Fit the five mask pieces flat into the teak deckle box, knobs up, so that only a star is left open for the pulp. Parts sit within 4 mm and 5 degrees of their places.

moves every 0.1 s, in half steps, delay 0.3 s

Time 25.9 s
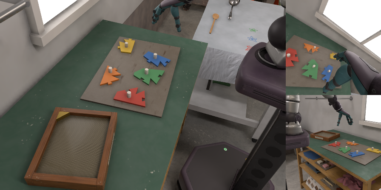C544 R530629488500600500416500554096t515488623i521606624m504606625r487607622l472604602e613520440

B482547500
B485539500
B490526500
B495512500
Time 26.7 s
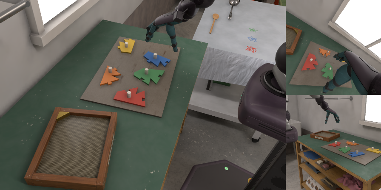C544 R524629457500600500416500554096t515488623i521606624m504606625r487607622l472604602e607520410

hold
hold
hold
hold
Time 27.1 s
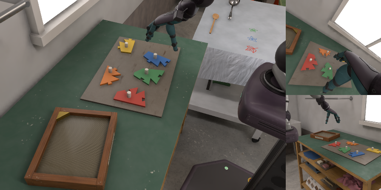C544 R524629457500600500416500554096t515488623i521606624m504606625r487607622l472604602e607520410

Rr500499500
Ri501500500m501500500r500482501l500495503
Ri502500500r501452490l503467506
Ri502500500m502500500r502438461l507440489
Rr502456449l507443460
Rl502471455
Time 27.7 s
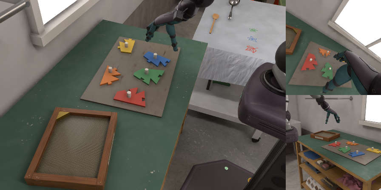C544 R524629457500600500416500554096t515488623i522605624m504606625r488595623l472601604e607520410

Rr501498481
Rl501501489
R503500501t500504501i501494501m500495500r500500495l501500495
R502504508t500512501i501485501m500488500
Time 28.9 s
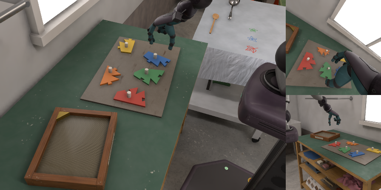C544 R524634464501600500415500553060t515509624i524582626m506585625r490540566l479539559e602521416

R506552584t500502500i500496500m500495500
R505552582t500503500m500497500
R505552582t500501500i500497500m500498500
R505552582t501510498i499495498m500495498r500500498l500500499
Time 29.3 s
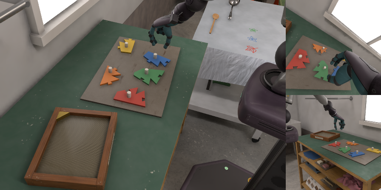C544 R525644479501600500415501553032t515523624i524569626m506572625r490540566l479539559e597527436

R505554582t500503499i500499499m500498499r501500500l501500500
R505554582t499500500i500502500m501500500r500500501
R505554582t499497501m500502501l500500501
R505552582m500501501
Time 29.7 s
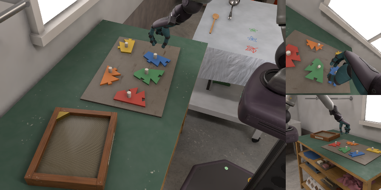C544 R525653493501600500416501554022t516528624i523565625m506567624r490540565l479539559e596534452

R505552582
R504550578
R503546570
R504546560
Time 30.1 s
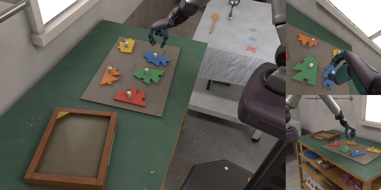C544 R525662507500600500416501554027t515526624i524568625m506568625r490540566l479539560e597543465

R503546549
R503550537
R502552525
R502552514
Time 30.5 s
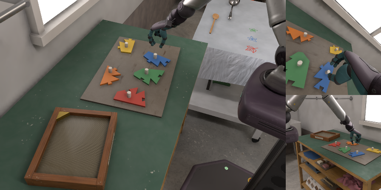C544 R526670519500600500416501553026t515526624i524568625m506568625r490540566l478539560e597552474

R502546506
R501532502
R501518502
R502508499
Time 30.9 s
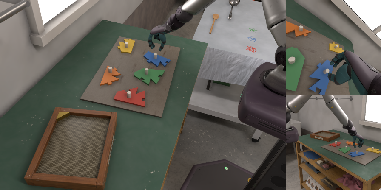C544 R526679523500600500416500553026t515526624i524568625m506568625r490540566l478539560e597560480

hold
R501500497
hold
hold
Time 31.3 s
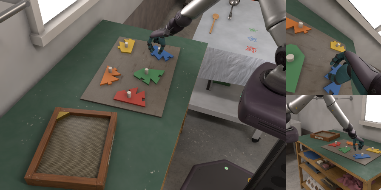C544 R526683524500600500416500554026t515526624i524568625m506568625r490540566l478539560e597562481

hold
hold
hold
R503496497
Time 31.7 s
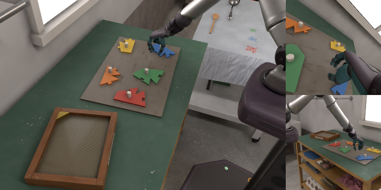C544 R526683524500600500416500554026t515526624i524568625m506568625r490540566l478539560e597562481

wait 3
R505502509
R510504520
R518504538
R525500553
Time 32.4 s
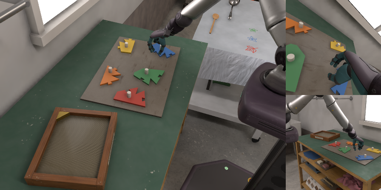C544 R526683524500600500416500554026t515526624i524568625m506568625r490540566l478539560e597562481

R530498568
R534498575
R534498573
R531500564
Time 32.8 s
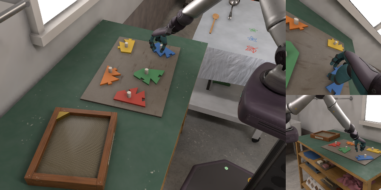C544 R530683532500600500416500554026t515526624i524568625m506568625r490540566l478539560e601565484

R521506546
R513514527
R506520513
R504524505t500501500m500499500
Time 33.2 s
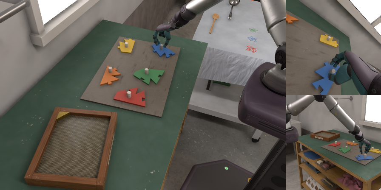C544 R535683543500600500416500554026t515526624i524568625m506568625r490540566l478539560e605570488

R503522501t501505499i500498500m500497499r500500499l500500499
R502516499t500501500i500501500m500499500r500500499
R501508497t500504499i500498499m500498499
Rt500498500i500500501m500501500r500500501l501500500
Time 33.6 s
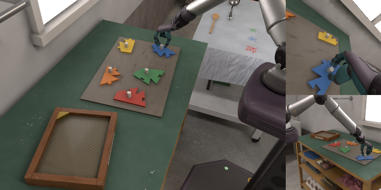C544 R535687545500600500416500554024t515527624i524567625m506567625r490540566l478539560e606574489

Rt500503500i500498500m500498500r500500499
Rt500502501i500497501m500497501r500500501
Ri500494500m500496501
Rt500503500i500495500m500495500
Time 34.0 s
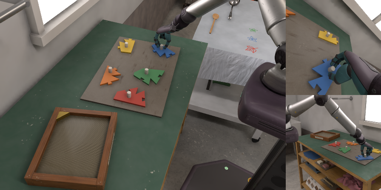C544 R535689545500600500416500554022t515529624i524567626m506566625r490540566l479539559e606575490

Rt500504500i500493500m500494500
Rt500504500i500494500m500494500
Rt500501499i500498499m500499499
Rt500506498i499498498m500499498r500500499l500500499
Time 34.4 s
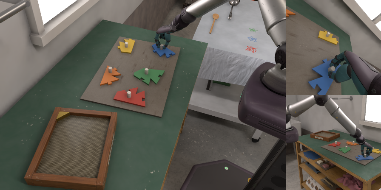C544 R535689545500600500416500554013t515532624i524561626m506560626r490540566l479539559e606575490

Rt501510497i499497498m500497498r500500497l500500497
hold
Rt501508498i499495499r500500497
Rm500496498r500500497l501501498
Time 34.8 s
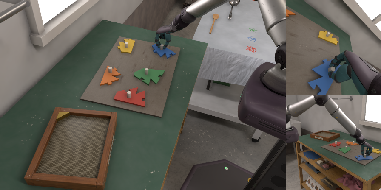C544 R535689545500600500416500554011t515533624i524560625m506560625r490540565l479539558e606575490

Rl501501498
Rr500500497l501501498
Rr500500497l500500498
hold
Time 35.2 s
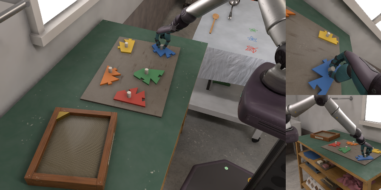C544 R535689545500600500416500554011t515533624i524559626m506559625r490540561l479540555e606575490

R501492497r500501497l500500498
R501480497
R501462496
R498442494r500501499l500501499
R493430483500502500500
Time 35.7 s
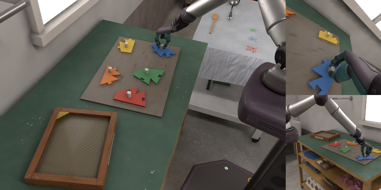C544 R535688545500600500416500554011t515533624i524559626m506559625r490540558l479540553e606574489

R485422467500506500500
R475428443500508500500r499501499
R466438420500512500500
R458456402500514500500
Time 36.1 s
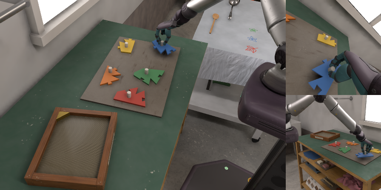C544 R535679544500600500416500554011t515533624i524559626m506559625r490541557l478541551e605565485

R450470388500516500500
R447482378500518500500
R445490375500520500500
R445496373500520500500
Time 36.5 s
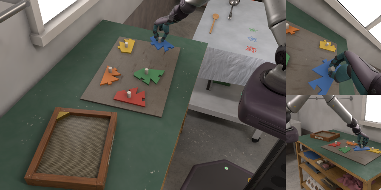C544 R529670531500600500420500560011t515533624i524559626m506559625r490542556l478541551e596553474

R445498373500520500500
R445498373500520500500
R444498375502520499500
R444498375502520499500
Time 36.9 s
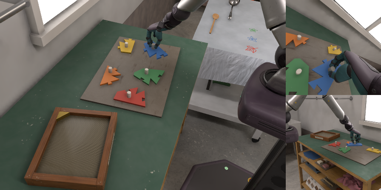C544 R519669510500600500427500568011t515533624i524559626m506559625r490542556l478541551e579546456

R444498377501518497500
R447498378499518498500
R447496378500518500500
R447496378500518500500e449574273
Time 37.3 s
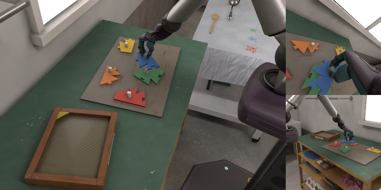C544 R510669489500600500436500577011t515533624i524559626m506559625r490542556l478541551e562545429

R443496375502518499500
R441494374503518501500
R440494372503518501500
R443494373501518502500
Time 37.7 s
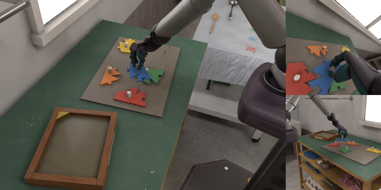C544 R501669469500600499445501583011t515533624i524559626m506559625r490542556l478541551e552555393

R445496373500518500500
R445498375500520500500
R445498375500520500500
R445498375500520500500e530590430
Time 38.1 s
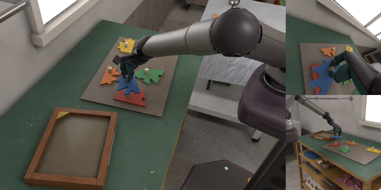C544 R490669448500600500454500589011t515533624i524559626m506559625r490542556l478541551e555574363

R445498375500520500500
R447498378500520500500
R451498385500518500500m500497499r500501500
R457500398500516500500
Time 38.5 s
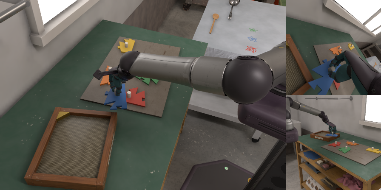C544 R482669429500600500463500593011t515533624i524559626m506559625r490542556l478541551e559586352

R463506415500512500500
R472512431500510500500
R480520452500508500500e491534505
R488524468e491532505
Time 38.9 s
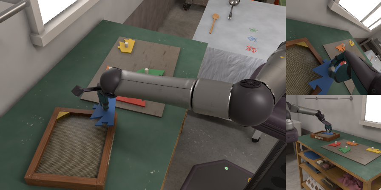C544 R472669408500600501474499597011t515533624i524559626m507559625r490543556l478541551e561597347

R494526481e491528505
R497522490498502501500e497520503
R501516496
hold
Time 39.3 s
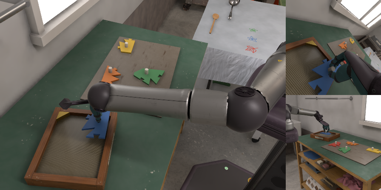C544 R468673400500600501478499598011t515533624i524559626m507559625r490543556l478541551e560602347

R503502501
hold
hold
hold
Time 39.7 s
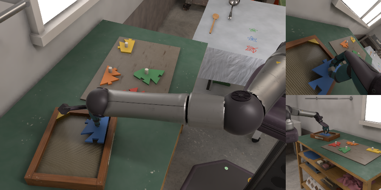C544 R468675399500600500479500598011t515533624i524559626m507559625r490543556l478541551e560604348

hold
hold
hold
R505496503
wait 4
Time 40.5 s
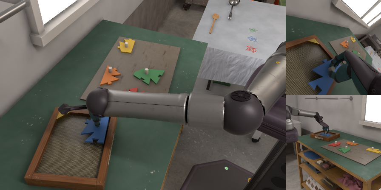C544 R468676399500600500479500598011t515533624i524559626m507559625r490543556l478541551e560604348

R503500501501500502500
R503504501
R503510501499502503500
R503512501499502503500
R503512501
R504512501
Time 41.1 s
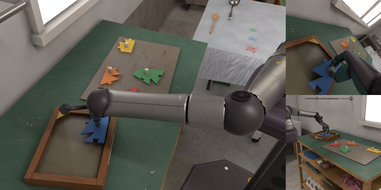C544 R468676399500600501479499598011t515533624i524559626m507559625r490543556l478541551e560604348

R507510502
R510508505
R508508506
R506508505
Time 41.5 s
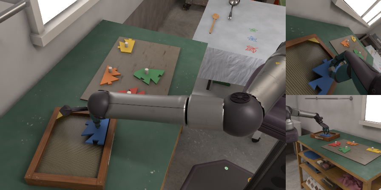C544 R468679399499600500480500598011t515533624i524559626m507559625r490543556l478541551e560605348

R504510501
R503510501
R503510501
R503510501
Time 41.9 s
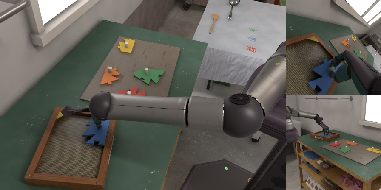C544 R469680400499600500480500598011t516533624i524559626m507559625r490543556l478541551e560606347

hold
hold
hold
Rt501507498i500496498m499498499
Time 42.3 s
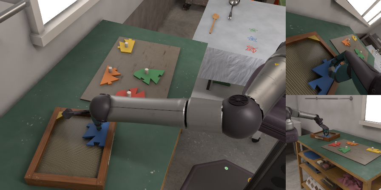C544 R469682400499600500480500598011t516533624i524559626m507559625r490543556l478541551e560607348

Rt500503499i500498499m500499499
Rt500499500i500501500m500501500
Rt500497500i499503500m501503500
Rt500496500i499505500m500505500
Rm500504500
R502500499i500503500r500499502l500499501
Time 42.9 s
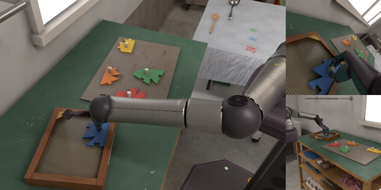C544 R469683400499600500480500598014t516531624i524561626m507560625r490543556l478541551e560607348

Rm500501500r500499504l500499504
R502498499t500497500i500503500m500504500l500499503
R503490501r500499506l501499505
R503478501r500499505l501499504
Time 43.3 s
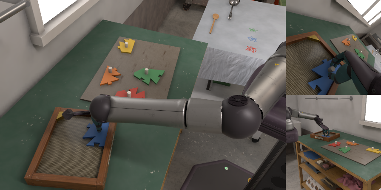C544 R469683400499600500480500598021t515529624i523565625m507564625r490542558l478541553e560607348

R505464503r500499505l501499504
R506452506r500500502l500500502
R513452521500496500500r500500501
R520460538500494500500r500500501l500500501
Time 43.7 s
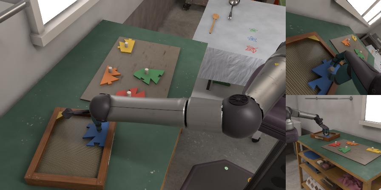C544 R469680400499600500480500598027t515526624i523568625m507568625r490540565l479539558e560606348

R532472561500488500500e510472493
R542482579500484500500
R552490599500482500500
R559496611500480500500
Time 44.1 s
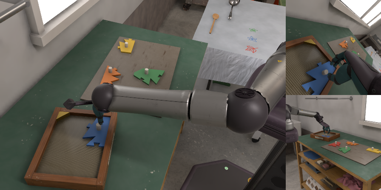C544 R471674405499600500477500597027t515526624i523568625m507568625r490540566l479539560e561600347

R561498619500478500500
R564498622500478500500
R564498622502478499500e470418564
R565498624502476499500e466408584
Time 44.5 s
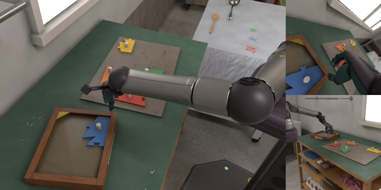C544 R480673422499600499466501594027t515526624i523568625m507568625r490540566l479539560e560591349

R565498624502476499500
R565500624500476500500
R564500620500478500500
R562498617500478500500
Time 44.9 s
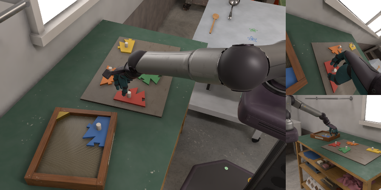C544 R490673443500600499453501588027t515526624i523568625m507568625r490540566l479539560e555575363

R560496611502480499500
R557494608503480501500
R555494606501480502500e553438714
R552494603501480502500e564460696
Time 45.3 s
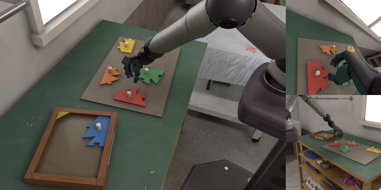C544 R500673463500600499442501582027t515526624i523568625m507568625r490540566l479539560e552554396

R547498596501480502500e567478670
R541506583501484502500
R534516569501486502500
R527530550
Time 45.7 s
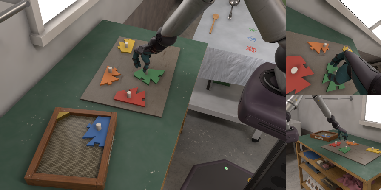C544 R509673480500600500433500574027t515526624i523568625m507568625r490540566l479539560e562546430

R519538534498494501500
R512542519
R507536510
R504526505
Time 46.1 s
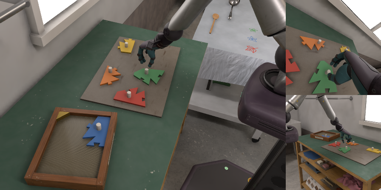C544 R513677490500600500429500570027t515526624i523568625m507568625r490540566l479539560e568548447

R503514501
hold
hold
hold
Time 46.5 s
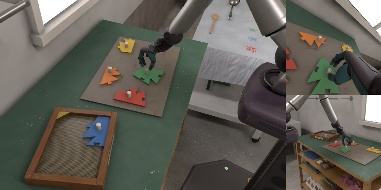C544 R514682491500600499428501570027t515526624i523568625m507568625r490540566l479539560e568551451

hold
R502500499
hold
R501500497
hold
R502500499
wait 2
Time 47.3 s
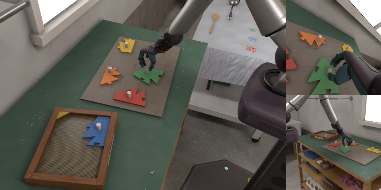C544 R514683491500600499428500570027t515526624i523568625m507568625r490540566l479539560e567552451

hold
R502508499502500499500
R503516501
R503524501
R503526501
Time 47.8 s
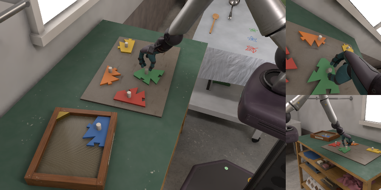C544 R514683491500600499428500570027t515526624i523568625m507568625r490540566l479539560e567552452

R504522499t500505499i500497499m500498499r500500499l500500499
R502516499t499500500i501500500m499500500r500499500l501500500
Rt500504500i500498500m500498500r500500499l500500499
Rt501506499i500497500m500497500r500500497l501500497
